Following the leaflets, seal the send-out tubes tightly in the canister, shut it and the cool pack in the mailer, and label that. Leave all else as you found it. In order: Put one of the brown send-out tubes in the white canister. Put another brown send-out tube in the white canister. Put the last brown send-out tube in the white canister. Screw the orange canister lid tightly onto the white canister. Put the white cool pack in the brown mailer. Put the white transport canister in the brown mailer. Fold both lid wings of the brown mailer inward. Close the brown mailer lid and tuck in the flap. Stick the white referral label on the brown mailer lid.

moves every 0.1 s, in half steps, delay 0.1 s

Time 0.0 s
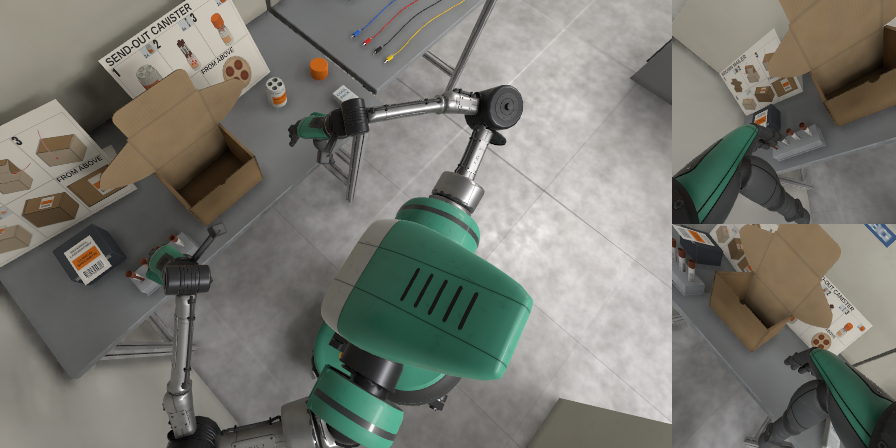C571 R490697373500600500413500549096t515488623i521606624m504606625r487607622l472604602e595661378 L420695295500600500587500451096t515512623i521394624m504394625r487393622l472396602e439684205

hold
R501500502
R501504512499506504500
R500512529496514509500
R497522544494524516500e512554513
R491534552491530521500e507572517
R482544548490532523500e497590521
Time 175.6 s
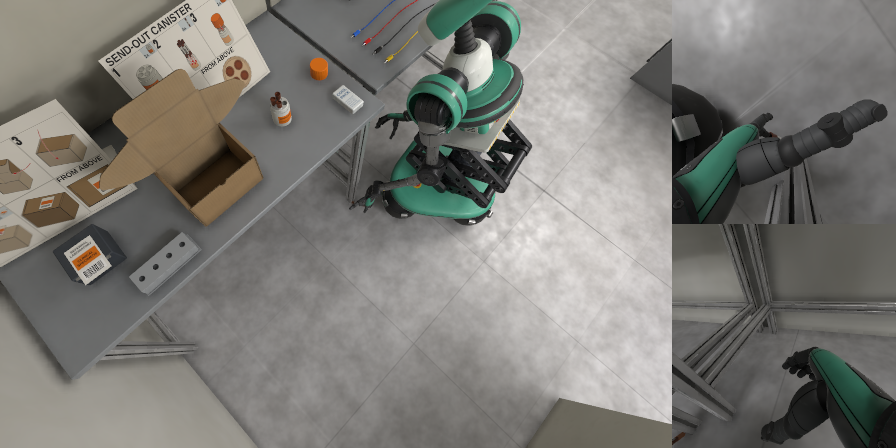C571 R578897523457575450430507571085t515497624i521596626m504597626r488597622l472597606e678806516 L539925440441561554459421545096t623493535i527356597m496370617r482356598l462376585e604806416

Lm510504504
Lm510505505
Lm509506505
Lm505507505
Lm498509504
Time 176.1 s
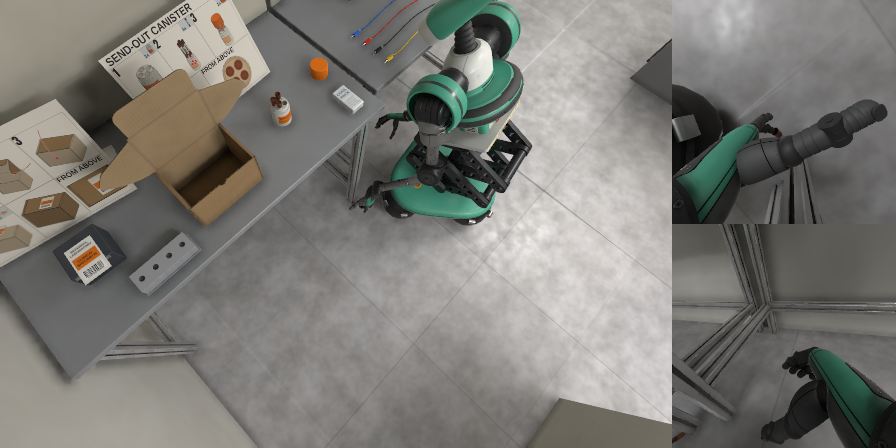C571 R578897523457575450430507571085t515497624i521596626m504597626r488597622l472597606e678806516 L539925439441561554459421545096t623493535i527356597m513369620r482356598l462376585e604806416

Lm490505502
Lm490501500
Lm490501499
Lm491501498
Lm495502499
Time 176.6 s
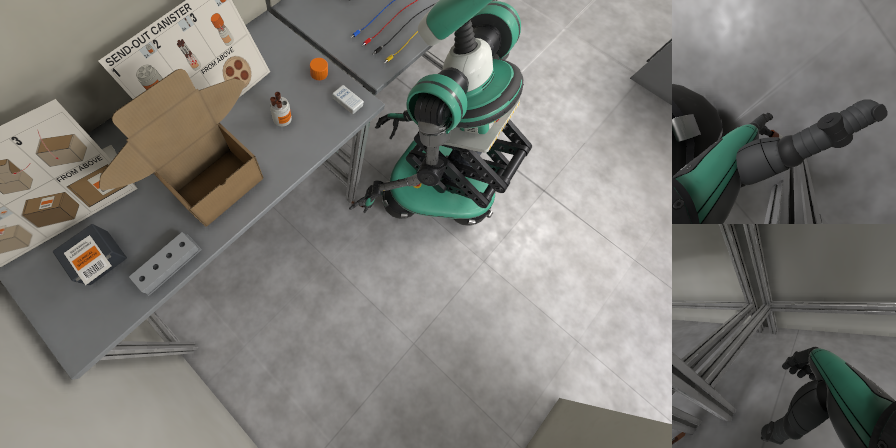C571 R578897523457575450430507571085t515497624i521596626m504597626r488597622l472597606e678806516 L539925440441561554459421545096t623493535i527356597m498368617r482356598l462376585e604806416

Lm502504502
Lm510506505
L499498502m510506505
L495496505m510505505
L494494508m508507505
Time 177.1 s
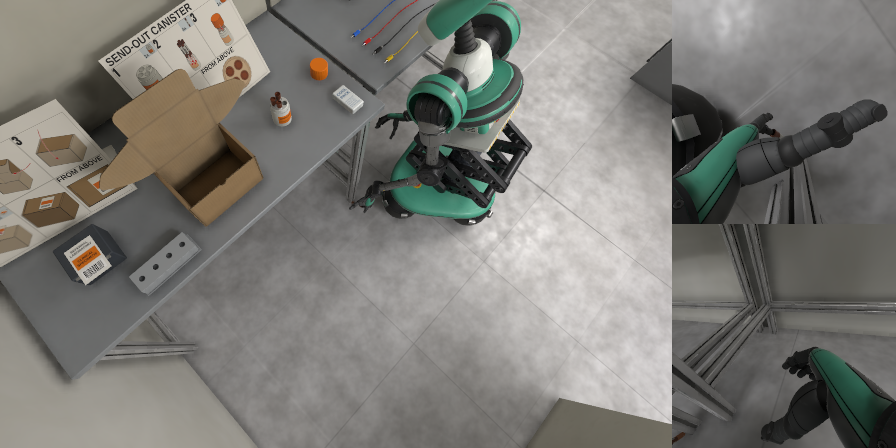C571 R578897523457575450430507571085t515497624i521596626m504597626r488597622l472597606e678806516 L539925440441561554459421545096t623493535i527356597m507368618r482356598l462376585e604806416

L492492508m504508505
L491490511m496511505
L489490511m490508504
L489490513m490506502
L487490514m490504501
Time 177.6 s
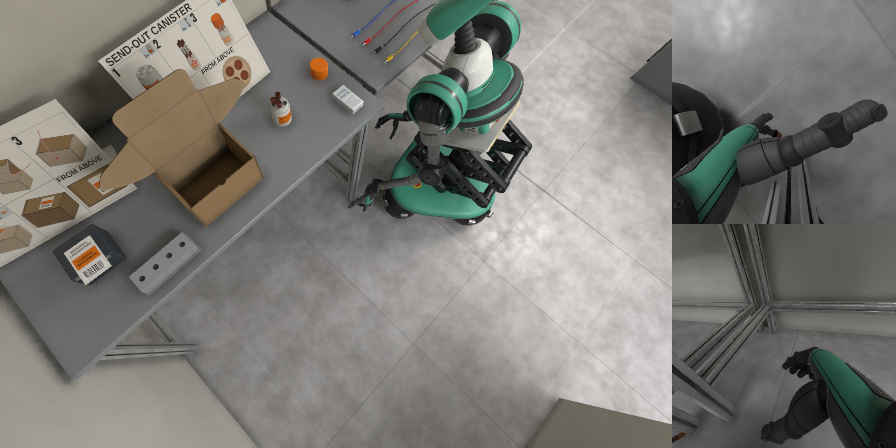C571 R578897523457575450430507571085t515497624i521596626m504597626r488597622l472597606e678806516 L538922441442561553459421546096t623493535i527356597m505371620r482356598l462376585e605806416

L488490516m492503500
L487492514m496503500
L489492513m504502501
L489492511503500505500m510502502
L491494511m510502503
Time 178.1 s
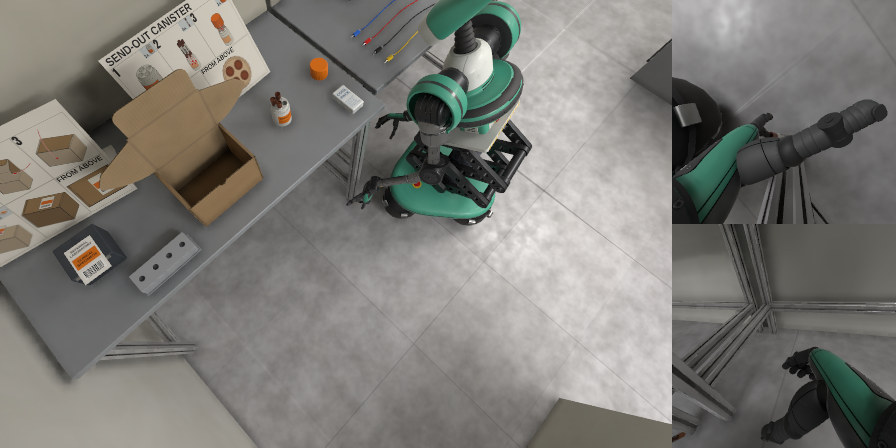C571 R578897523457575450430507571085t515497624i521596626m504597626r488597622l472597606e678806516 L535920444442561554459421545096t623493535i527356597m501369618r482356598l462376585e606806417

L492496510m510504504
L492498508m508506505
Lm504507505
Lm496509505
Lm490506503
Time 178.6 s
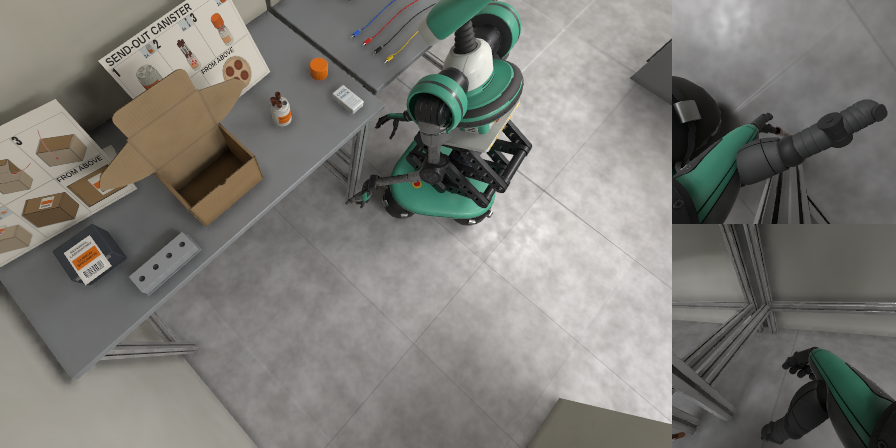C571 R578897523457575450430507571085t515497624i521596626m504597626r488597622l472597606e678806516 L534919444442561553459421546096t623493535i527356597m513371621r482356598l462376585e606806418

L498502507m490502500
Lm490497496
Lm491495495
Lm494492494
Lm501489494
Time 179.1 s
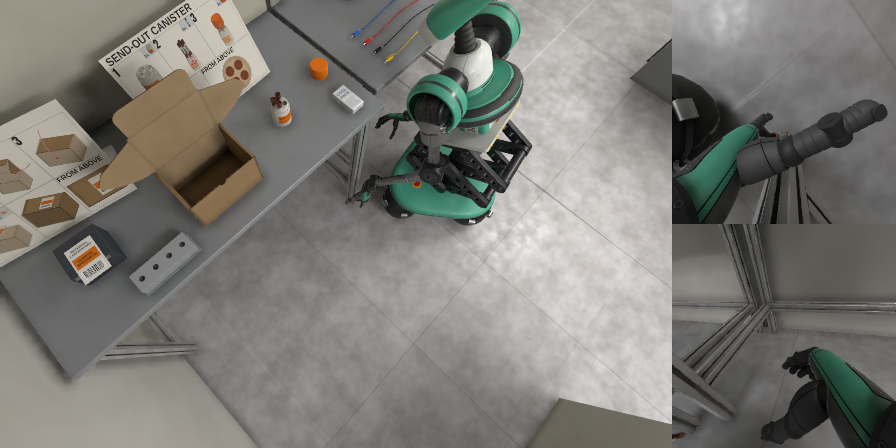C571 R578897523457575450430507571085t515497624i521596626m504597626r488597622l472597606e678806516 L534919445441560554460420545096t623493535i527356597m496371618r482356598l462376585e606806418

Lm510492497
Lm510499502
Lm510505505
Lm509508506
Lm505512507
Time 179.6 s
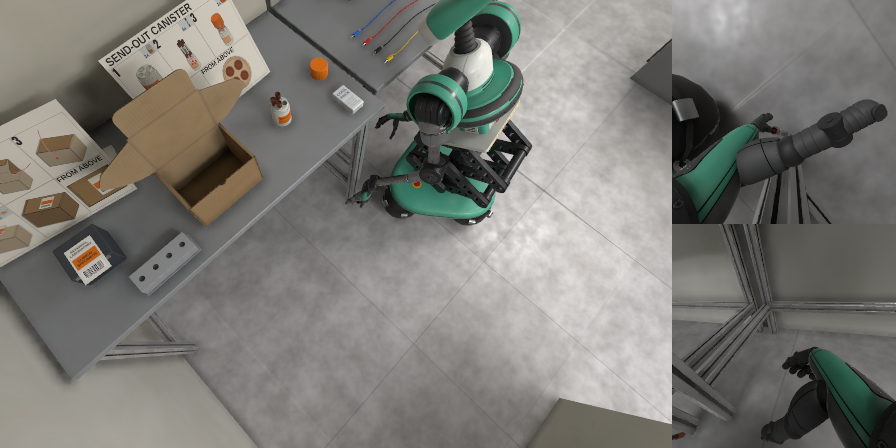C571 R578897523457575450430507571085t515497624i521596626m504597626r488597622l472597606e678806516 L534919445441560554460420545096t623493535i527356597m510367618r482356598l462376585e606806418

Lm498513507
Lm490509504
Lm491501499
Lm494494496
Lm499492496
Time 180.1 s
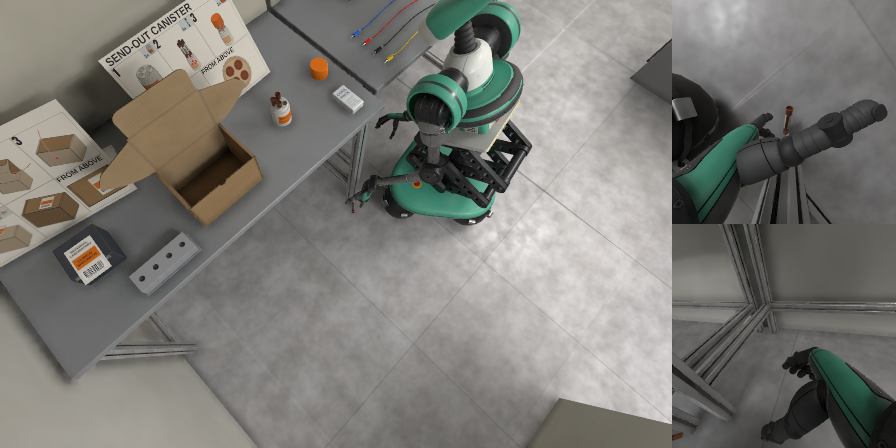C571 R578897523457575450430507571085t515497624i521596626m504597626r488597622l472597606e678806516 L534919445440559554461419544096t623493535i527356597m503377622r482356598l462376585e606806418

Lm501494497
hold
hold
Lm501499500
hold
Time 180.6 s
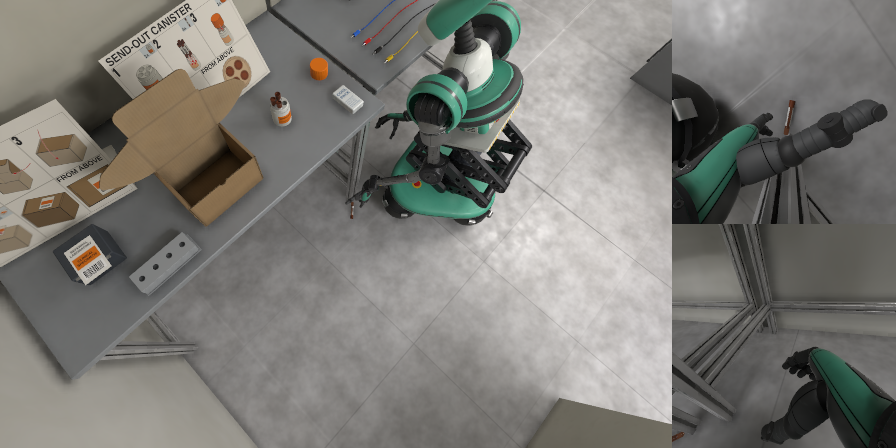C571 R578897523457575450430507571085t515497624i521596626m504597626r488597622l472597606e678806516 L534919445440559554461419544096t623493535i527356597m504370619r482356598l462376585e606806418

B500501500
B502510500
B503521500
B504528500
B503522501
hold
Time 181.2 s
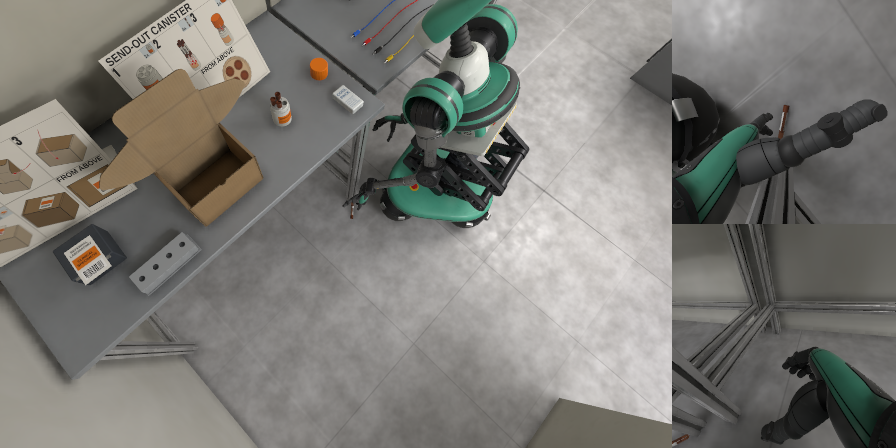C571 R572897517457575450430507571085t515497624i521596626m504597626r488597622l472597606e672806510 L528919439440559555461419544096t623493535i527356597m504370619r482356598l462376585e600806411

hold
hold
hold
hold
hold
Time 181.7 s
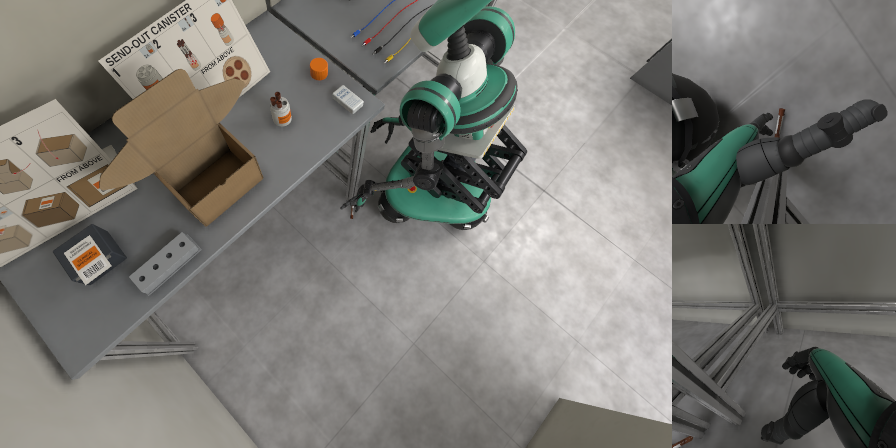C571 R571897516457575450430507571085t515497624i521596626m504597626r488597622l472597606e672806510 L527919438440559554461419544096t623493535i527356597m504370619r482356598l462376585e600806411

hold
Lm500487492
Lm500487491
Lm500487491
Lm500490492
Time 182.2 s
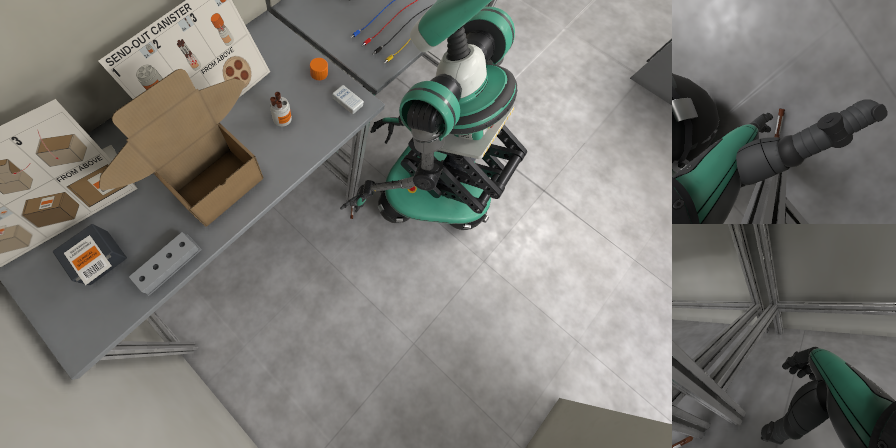C571 R571897516457575450430507571085t515497624i521596626m504597626r488597622l472597606e672806510 L527919438440559554461419544096t623493535i527356597m504358612r482356598l462376585e600806411

Lm500493494
Lm500493494
hold
hold
Lm500499498
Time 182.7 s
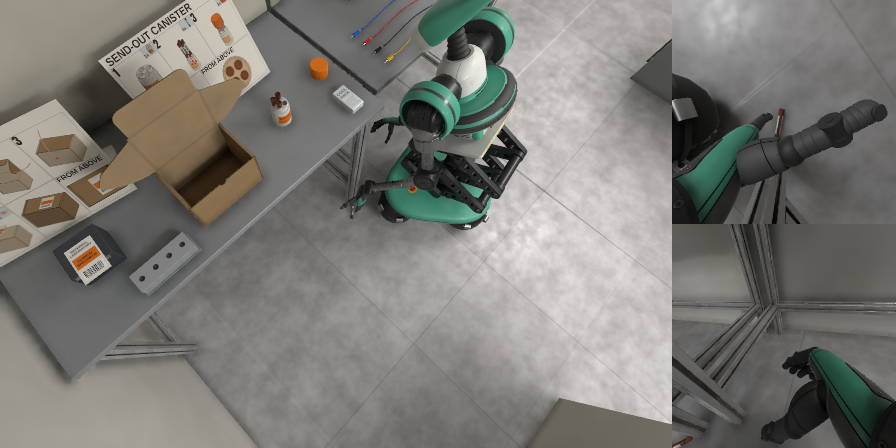C571 R571897516457575450430507571085t515497624i521596626m504597626r488597622l472597606e672806510 L527919438440559554461419544096t623493535i527356597m504346602r482356598l462376585e600806411

Lm500498497
Lm500497496
Lm500496494
hold
L502502501499508502500
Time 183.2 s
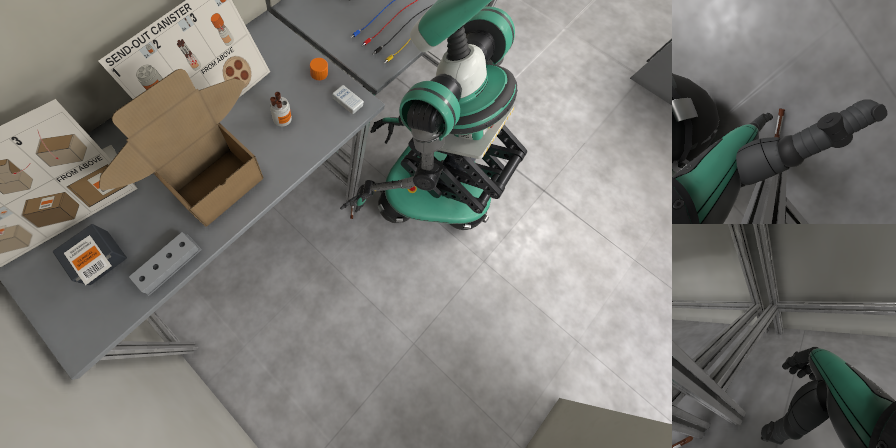C571 R571897516457575450430507571085t515497624i521596626m504597626r488597622l472597606e672806510 L527919438440559554461419544096t623493535i527356597m504346602r482356598l462376585e600806411

L505506505493520506500m500497496
L510510508491534511500
L511512511489540513500
L513512511487542514500m500498498
L511512511487542512500
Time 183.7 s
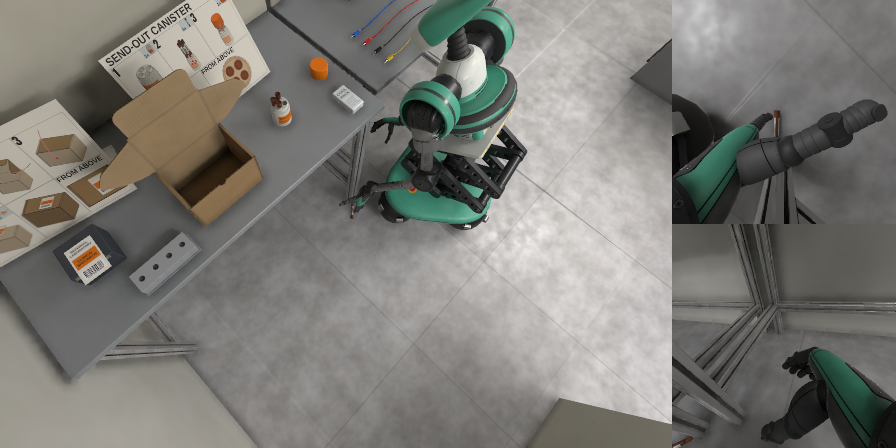C571 R571897516457575450430507571085t515497624i521596626m504597626r488597622l472597606e672806510 L530921440450559563479421557096t623493535i527356597m504345600r482356598l462376585e597806409

L511512511487542512500m500500499
L509512512487542514500m500502502
L511518511489542511500m500503503
L513528509489542507500
L514534505490540503500
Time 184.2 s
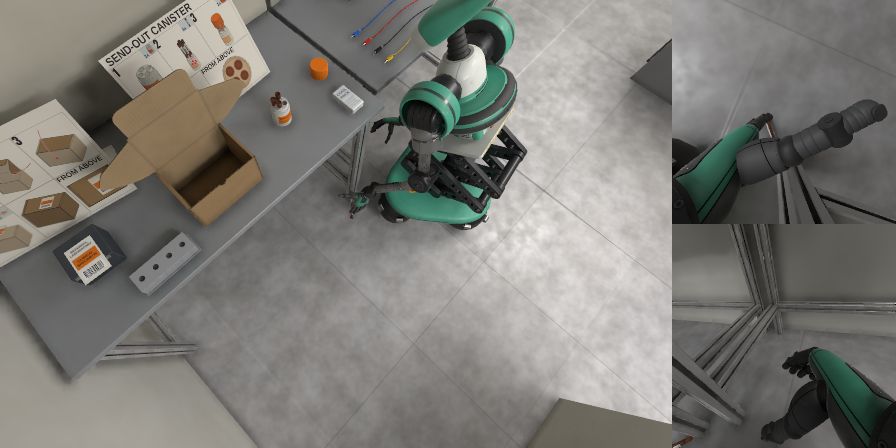C571 R571897516457575450430507571085t515497624i521596626m504597626r488597622l472597606e672806510 L533925443469562572510427567096t623493535i527356597m504346601r482356598l462376585e592807408

L511534503492538500500
L511532501491534498500
L509530502491532498500
L509526502494526500500
L504518501496520499500
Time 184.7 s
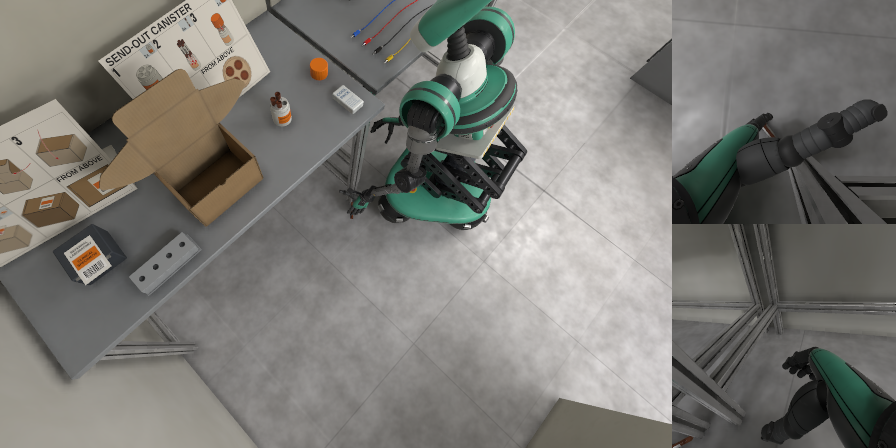C571 R571897516457575450430507571085t515497624i521596626m504597626r488597622l472597606e672806510 L537934444491567573531432566096t623493535i527356597m504347602r482356598l462376585e578808410

L504512499496514499500
L502504499
hold
hold
hold
